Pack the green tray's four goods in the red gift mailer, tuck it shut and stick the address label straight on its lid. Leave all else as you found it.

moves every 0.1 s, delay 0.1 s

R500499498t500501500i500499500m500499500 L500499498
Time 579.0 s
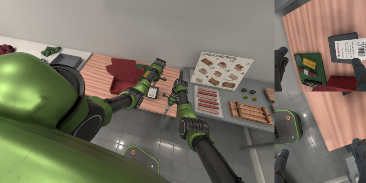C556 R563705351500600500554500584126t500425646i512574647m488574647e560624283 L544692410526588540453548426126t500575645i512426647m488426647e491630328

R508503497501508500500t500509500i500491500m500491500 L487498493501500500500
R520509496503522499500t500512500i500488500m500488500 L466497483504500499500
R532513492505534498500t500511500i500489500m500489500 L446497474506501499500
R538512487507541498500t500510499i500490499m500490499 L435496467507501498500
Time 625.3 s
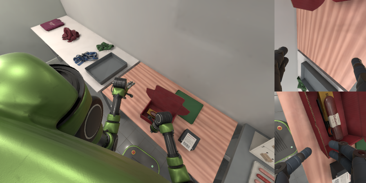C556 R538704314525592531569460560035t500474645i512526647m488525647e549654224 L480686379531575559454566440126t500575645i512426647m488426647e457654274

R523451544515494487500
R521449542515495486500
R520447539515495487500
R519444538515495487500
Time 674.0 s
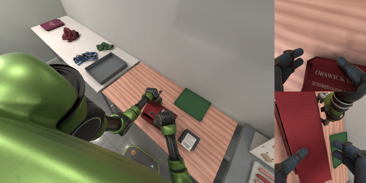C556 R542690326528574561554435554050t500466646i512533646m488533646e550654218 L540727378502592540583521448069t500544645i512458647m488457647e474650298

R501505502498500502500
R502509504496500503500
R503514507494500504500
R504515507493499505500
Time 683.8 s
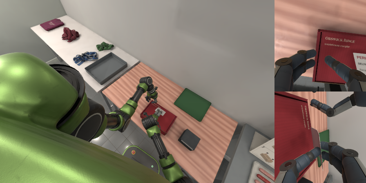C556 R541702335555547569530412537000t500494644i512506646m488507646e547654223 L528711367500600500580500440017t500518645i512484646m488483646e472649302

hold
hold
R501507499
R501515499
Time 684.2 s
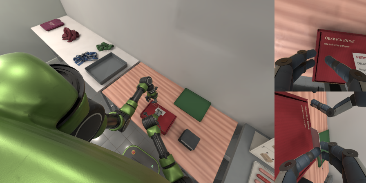C556 R541702336555547569530412537000t500493644i512506646m488506646e547654223 L528711367500600500580500440017t500518645i512484646m488483646e472649302

R501522499500501500500 L502500495
R500523498500501501500 L506501490
R497521494499501502500 L516504479500501500500
R494519491497500503500 L526507468500502500500
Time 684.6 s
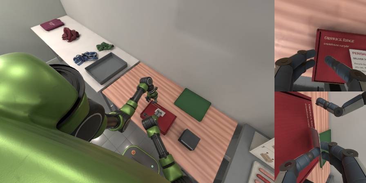C556 R541709335555547568530412536000t500493644i512506646m488506646e547654224 L529711365500600500580500440017t500518645i512484646m488483646e472650300

R493518489495500504500 L534510461
R493518490493500505500 L539512460501502500500
R495519492492500507500 L539514464
R496520494490500508500 L536517468
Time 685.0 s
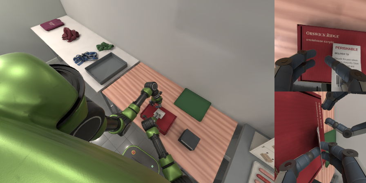C556 R539714333554552566533415540000t500493644i512506646m488506646e547654224 L538714356500600500579500438017t500518645i512484646m488483646e473650297

R497517496491500507500 L528519476
R498512497493500506500 L519521483
R499506498 L510520490
R500503498498500502500t500504499i500494498m500494498 L505519495
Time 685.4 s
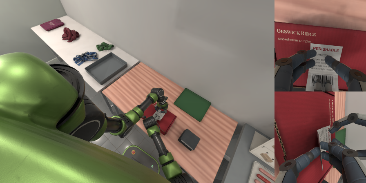C556 R538721331549563560540422549000t500493644i512506646m488506646e546654227 L548721347499600500578501438017t500518645i512484646m488483646e476650295

R500500499497499504500t500501499i500498499m500498499 L501514497
R502498500496497507500t500499500i500501500m500501500 L500512499
R504496503495496511500t500498500i500502500m500502500 L499512499
R505495504494495513500t500497500i500504500m500504500 Lt500498500i500502500m500502500
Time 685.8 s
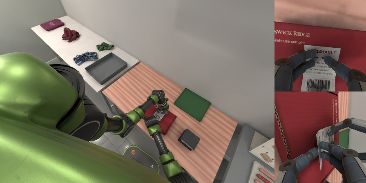C556 R539721332545567559543426552000t500492644i512507646m488507646e547654228 L550724347500600501578500438016t500517644i512483646m488483646e478650297

R504495503495496510500t500496500i500505500m500505500 Lt500495498i500504499m500504499
Rt500493500i500507500m500507500 Li500505499m500505499
Rt500492501
R500499501500500501500t500492501i500504501m500504501 Lt500498501i500502501m500502501
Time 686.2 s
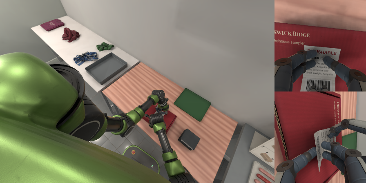C556 R539720333535574557548434557010t500486644i512513646m488513646e548654228 L550724347500600501578500438012t500514643i512485644m488485645e478650297

Rt500494501 Lt500499501i500501501m500501501
R500500500
Ri500501500
R500499500498499503500t500496500i500504500m500504500
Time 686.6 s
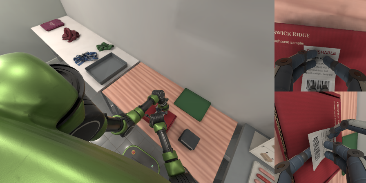C556 R539720333534575557549434557019t500479646i512515647m488516647e548654229 L550724347501600501578500438012t500514643i512485645m488485645e478650297

R501498500495496510500t500496500
R502497500493494516500
R501497498491493519500
R500497496491493519500
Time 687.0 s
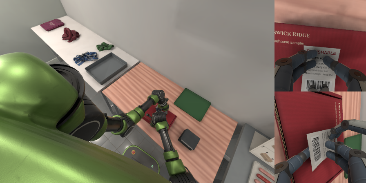C556 R540720333524580554553442562025t500477646i512519647m488519647e549653230 L550724347501600501578500438012t500514643i512485645m488485645e478650297

R498497494492493518500t500499500
R494496489493494515500
R489494483495496510500t500498500
R490489474498498504500t500502500 L497505498
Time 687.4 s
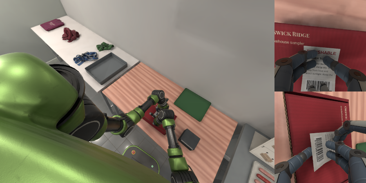C556 R538719331504587548558458570026t500476646i512519647m488519647e550653230 L550724347501600501578500438011t500514643i512486645m488485645e478650297

R496485463501501498500 L497496498
R504481454502502494500t500494500i500509500m500509500 L498491498499493501500
R513480450504503492500 L501489500499481501500m500499500
R519479449504503491500t500494500m500507500 L504489501500470500500t500504501i500497501m500497501
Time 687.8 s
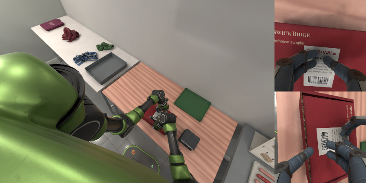C556 R537714319506587548557457570031t500475646i512523647m488523647e550654215 L549723346500600500580500440010t500514644i512486645m488486645e476650294

R522480450504503491500 L506493501500463500500
R519484460503503493500 L505496501500467499500t500504501
R512490475 L504498501500478499500t500502501
R506496489501501498500
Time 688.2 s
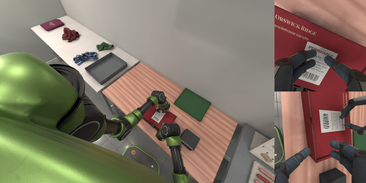C556 R544708305515584552555449566040t500471646i512528647m488528647e551653201 L551720347500600500596500473017t500518645i512484646m488483646e474651292

hold
R500500500
hold
hold
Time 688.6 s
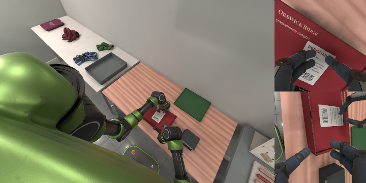C556 R545708303516584552555449566040t500471646i512528647m488528647e551653199 L551721347500600500598500479018t500518645i512483646m488483646e473652291

hold
R499500499
R499501499 L499499499
hold
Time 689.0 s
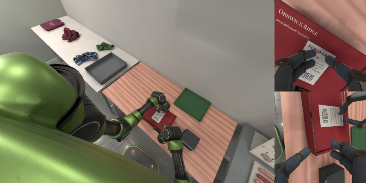C556 R545708303516584552555449566040t500471646i512528647m488528647e551653199 L551720347500600500598500478018t500518646i512483646m488483646e473652291

hold
L499500499
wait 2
L499501498
L500504497
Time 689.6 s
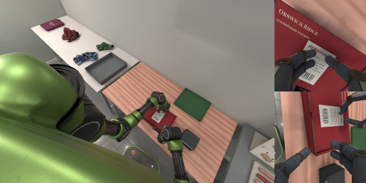C556 R544708303516584552555449566040t500471646i512528647m488528647e551653199 L551720347500600500598500478018t500518646i512483646m488483646e473652291

L500509497
L500513497
L499512498
hold
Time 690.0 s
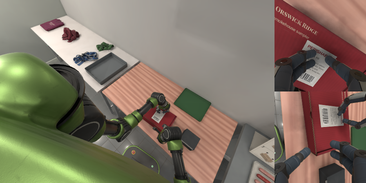C556 R544708303516584552555449566040t500471646i512528647m488528647e551653199 L551723346500600500598499478017t500518645i512483646m488483646e473652291

L498501499
L496497497500500501500i500500501
L491494490
L486493483t500501501
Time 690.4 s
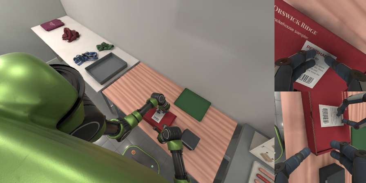C556 R545708303516584552555449566040t500471646i512528647m488528647e551653200 L551723347501600500598499478017t500518645i512483646m488483646e473652291

L483498479
L484504480
L489509486
L495509493t500499499
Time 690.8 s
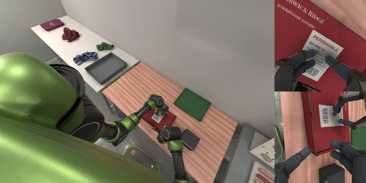C556 R544708303516584552555449566040t500471646i512528647m488528647e551653199 L546723340500600500598500478018t500519646i512483647m488483646e467653285

L498505498
R500500500 L498501497
L495497494
L491493489
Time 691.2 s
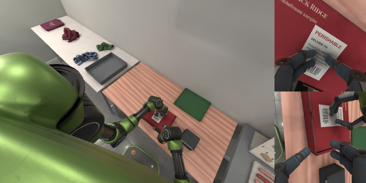C556 R545708303516584552555449566040t500471646i512528647m488528647e551653200 L546723340500600500598500478018t500518645i512483647m488483646e466654284

L485494481
L481497476
L483506479
L490511488
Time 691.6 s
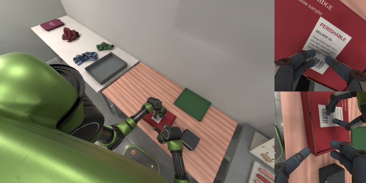C556 R544708303516584552555449566040t500471646i512528647m488528647e551653199 L541722334500600500598500478017t500518645i512483647m488483646e461654278

L496511496
L499507499
hold
Lt500501501
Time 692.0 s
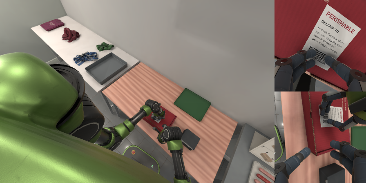C556 R545708303516584552555449566040t500471646i512528647m488528647e552653200 L540724333501600501598500478017t500518645i512483646m488483646e460654278

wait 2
R520502502498503500500t500505500i500494500m500494500 L498492500
R541505504496506500500 L495478502t500507501i500495500m500495500
R558507505495508500500t500505500i500494500 L482467510t500514501i500487500m500489500
R564508505494508500500t500503499i500498499m500498499 L467463519t500510500i500489500
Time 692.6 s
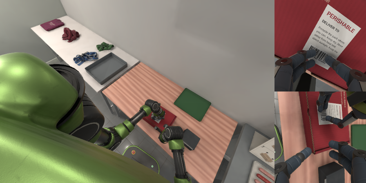C556 R549709304517585550557450565033t500474646i512524647m488524647e550653201 L539722332500600500598500478020t500519646i512482647m488482646e460654278

R564508503494508500500t500506498i500495498m500495498 L451466527i500493500
R565507503494509500500t500502500i500498500m500498500 L443470531i500498500
R565507503494509500500t500504499i500496499m500497499 L440472533
R565507503494509500500t500505498i500496499m500496499 L442474532
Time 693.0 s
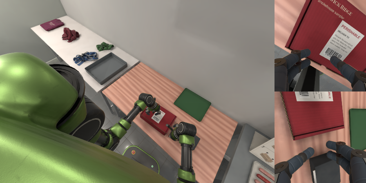C556 R573712305521588542564455563024t500479645i512520646m488520646e549654211 L524710341501600500598499478040t500529646i512472647m488472646e457654274

R565507503494509500500t500498501i500501501m500501501 L458482524
R565507502494509500500i500503501 L476490513
R566506502494508500500
R566506501494508500500
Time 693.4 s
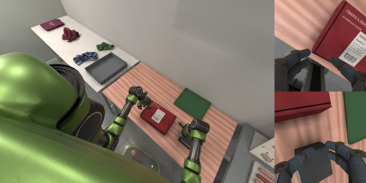C556 R594714306524591534570459559024t500479645i512520646m488520647e554654222 L512704348501600500598499478040t500529646i512472647m488472646e457654274

R566505501495508500500
R562505501495508500500
R544503500496506500500
R524501500
